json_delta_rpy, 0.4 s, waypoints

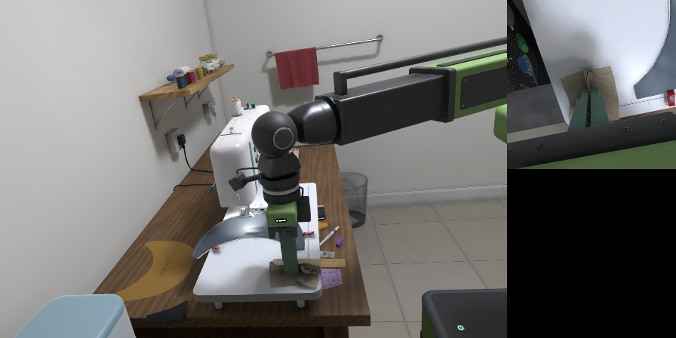R 671 361 838, 0 0 -100, 0 -100 0, 3. Camera 602 919 1253, 18 -92 -35, -98 -14 -15

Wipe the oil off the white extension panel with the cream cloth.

{"arm": {"position": {"x": 26.6, "y": -22.3, "z": -1.0}, "rotation": {"roll": -0.5, "pitch": 0.2, "yaw": -0.1}, "grip": 0.05}}
